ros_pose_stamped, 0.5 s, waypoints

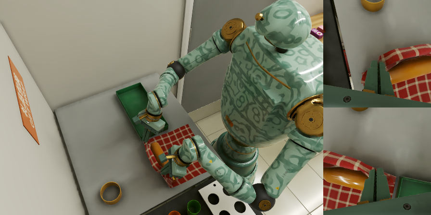R 530 -50 120, 33 19 -92, 52 -85 1, 2. L 506 116 119, 44 -15 -88, -32 -95 0, 2. Base. Camera 661 468 1026, -22 -57 -79, -94 35 1
right_pose: {position: {x: 0.5302, y: -0.0498, z: 0.1199}, orientation: {x: -0.943, y: -0.268, z: -0.191, w: 0.049}}
right_gripper: {position: 0.0018}
left_pose: {position: {x: 0.5061, y: 0.1157, z: 0.1193}, orientation: {x: 0.957, y: -0.158, z: 0.239, w: 0.038}}
left_gripper: {position: 0.0019}
base: {forward: 0.0000, left: 0.0000, turn_left: 0.000}

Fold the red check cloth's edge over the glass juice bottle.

right_pose: {position: {x: 0.4497, y: -0.0594, z: 0.0812}, orientation: {x: -0.944, y: -0.269, z: -0.184, w: 0.047}}
right_gripper: {position: 0.0000}
left_pose: {position: {x: 0.4269, y: 0.1071, z: 0.0810}, orientation: {x: 0.958, y: -0.158, z: 0.235, w: 0.040}}
left_gripper: {position: 0.0000}
